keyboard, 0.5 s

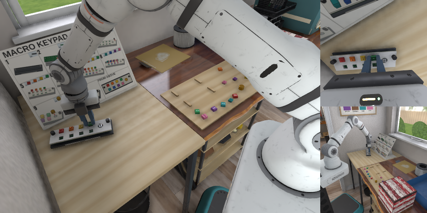R -275 533 480, 0 100 0, 96 0 28, 15. Base. Camera 577, -3 70 72, 100 4 0

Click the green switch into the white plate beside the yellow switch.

> f15 x15
